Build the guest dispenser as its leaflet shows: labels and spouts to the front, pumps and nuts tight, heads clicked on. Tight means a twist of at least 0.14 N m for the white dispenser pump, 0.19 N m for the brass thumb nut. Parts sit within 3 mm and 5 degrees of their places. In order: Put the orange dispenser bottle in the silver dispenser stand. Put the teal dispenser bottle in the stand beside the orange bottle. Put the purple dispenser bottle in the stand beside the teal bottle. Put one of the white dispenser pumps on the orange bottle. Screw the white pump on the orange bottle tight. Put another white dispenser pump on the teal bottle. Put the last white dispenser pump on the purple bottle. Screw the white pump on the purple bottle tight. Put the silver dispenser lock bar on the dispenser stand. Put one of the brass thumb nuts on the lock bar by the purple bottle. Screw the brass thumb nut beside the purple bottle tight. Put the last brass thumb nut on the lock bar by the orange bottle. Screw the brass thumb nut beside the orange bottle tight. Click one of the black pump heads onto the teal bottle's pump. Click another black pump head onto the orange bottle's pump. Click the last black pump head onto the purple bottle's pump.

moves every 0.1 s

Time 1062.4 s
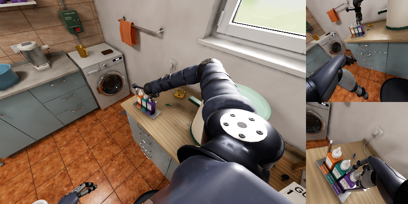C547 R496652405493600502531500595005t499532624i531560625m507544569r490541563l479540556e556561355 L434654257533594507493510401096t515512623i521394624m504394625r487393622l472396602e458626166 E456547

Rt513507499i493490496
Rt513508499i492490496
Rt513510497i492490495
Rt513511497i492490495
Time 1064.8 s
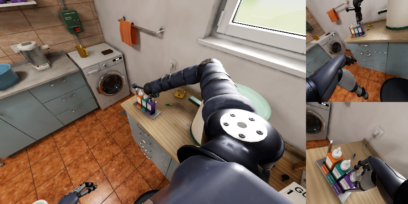C547 R496652405493600502531500595012t505527625i525563626m507544569r490541563l479540556e556561355 L434654257533594507493510401096t515512623i521394624m504394625r487393622l472396602e458626166 E456547

Rt513513496i494488495
Rt511515496i495487496
Rt509516496
Rt502500499i497502500
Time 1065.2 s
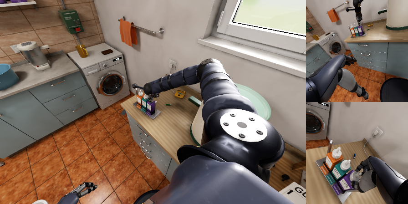C547 R496652405493600503531500595016t514524625i517565625m507544569r490541563l479540556e556561355 L434654257533594507493510401096t515512623i521394624m504394625r487393622l472396602e457626166 E456547

Rt500497499i499505500
Rt499496499i500505500
Rt495498500i505503500
Rt488502500i512499500
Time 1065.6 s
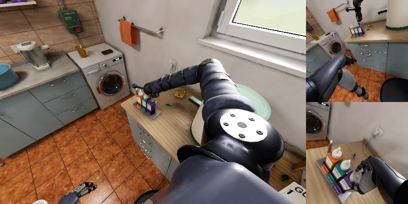C547 R496652405493600503531500595022t514520624i516571625m507544569r490541563l479540556e556561355 L434654257533594507493510401096t515512623i521394624m504394625r487393622l472396602e458626166 E456547

R500501500t483507500i515494500
Rt485509500i513492500
Rt494510500i505491499
Rt504512500i497489498
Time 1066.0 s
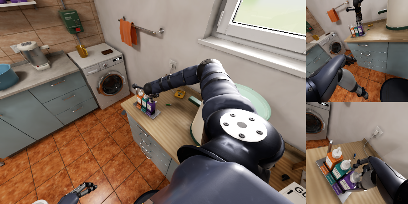C547 R496652405493600502531500595010t496528624i533563625m507544569r490541563l479540556e556561355 L434654257533594507493510401096t515512623i521394624m504394625r487393622l472396602e457626166 E456547

Rt511514499i493486497
Rt513509500i493489497
hold
Rt512508499i493490496
